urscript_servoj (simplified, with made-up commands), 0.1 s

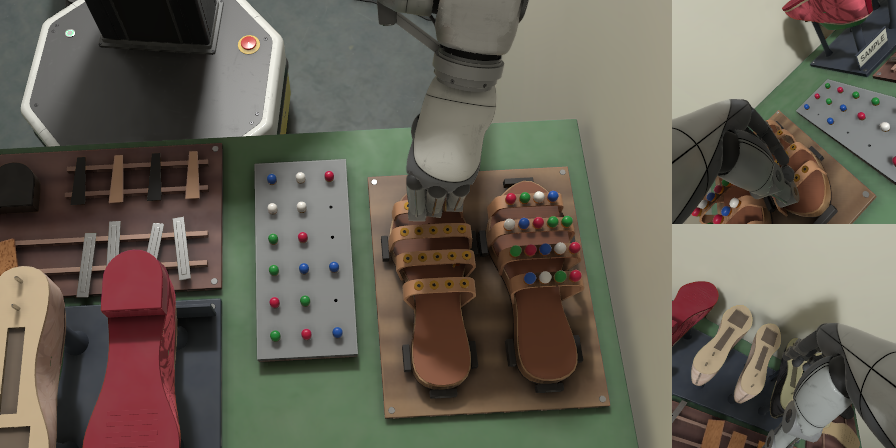R joints 87 30 -58 91 -125 95 -108, 630 55 301, 0 0 -100, 100 0 0, 104, tips 9 -10 133, 25 112 135, 7 113 135, -11 113 131. L joints -3 43 16 114 49 -74 -1, 520 537 73, 7 -1 -100, -99 12 -7, 0, tips 18 -40 123, 19 -61 124, 7 -47 73, -11 -45 65. Torso joints 746. Base. Camera 862 483 839, -37 -5 -93, -9 100 -2
right: servoj([1.5225, 0.5212, -1.0093, 1.5856, -2.1805, 1.6559, -1.8880])
right: rq_move(0)
right: set_thumb([0.009, -0.010, 0.133])
right: set_index([0.025, 0.112, 0.135])
right: set_middle([0.007, 0.113, 0.135])
right: set_ring([-0.011, 0.113, 0.131])
left: servoj([-0.0542, 0.7581, 0.2750, 1.9968, 0.8556, -1.2867, -0.0237])
left: rq_move(255)
left: set_thumb([0.018, -0.040, 0.123])
left: set_index([0.019, -0.061, 0.124])
left: set_middle([0.007, -0.047, 0.073])
left: set_ring([-0.011, -0.045, 0.065])
set_torso([0.746])
set_base([0.000, 0.000, 0.0000])

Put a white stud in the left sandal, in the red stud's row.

left: servoj([-0.0564, 0.7545, 0.2720, 1.9929, 0.8520, -1.2805, -0.0275])
left: set_thumb([0.018, -0.045, 0.121])
left: set_index([0.019, -0.057, 0.122])
left: set_middle([0.007, -0.047, 0.074])
set_base([0.000, 0.000, -0.0003])
